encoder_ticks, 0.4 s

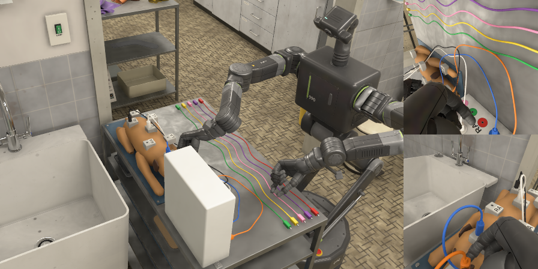R joints 98 0 -93 47 -133 87 -50, 722 -64 136, 47 13 -87, 31 -95 2, 1, tips 15 35 123, 16 57 125, 7 45 63, -10 42 56, -22 42 51. L joints 135 58 -136 107 -71 26 89, 570 257 155, 84 9 -54, 14 92 37, 10, tips 15 -29 124, 15 -64 125, 7 -44 74, -10 -40 66, -21 -39 59. Torso joints 242. Base. Camera 1389 915 1141, -48 -64 -60, -81 58 4
3166,2051,990,2588,540,3043,1478,1,15,35,123,16,57,125,7,45,63,-10,42,56,-22,42,51,3586,2711,499,3265,1237,2339,3060,10,15,-29,124,15,-64,125,7,-44,74,-10,-40,66,-21,-39,59,242,0,0,2048

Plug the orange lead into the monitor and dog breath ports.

3141,2042,990,2565,518,3009,1552,0,19,66,109,22,27,109,7,45,63,-11,43,56,-21,41,52,3586,2712,499,3266,1237,2339,3060,10,15,-29,124,15,-65,125,7,-44,74,-10,-40,66,-21,-39,59,242,0,0,2048
